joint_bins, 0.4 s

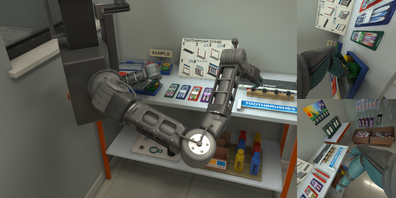R joints 56 51 -37 109 -117 75 -87, 608 -183 342, 18 74 -64, 86 -44 -27, 96, tips 15 -12 123, 21 106 124, 4 106 125, -13 107 122. L joints -3 28 -10 120 -24 -105 29, 414 424 55, -29 49 -82, -83 -56 -4, 4, tips 11 -32 124, 16 -57 125, 7 -45 65, -10 -42 58. Torso joints 392. Base. Camera -86 -1053 871, 26 82 -51, 94 -33 -6

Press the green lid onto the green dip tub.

129 126 127 127 127 128 128 255 128 128 128 128 128 128 128 128 128 128 128 128 135 130 133 133 132 120 118 0 128 127 127 128 129 127 128 128 127 128 128 127 128 128 128 128
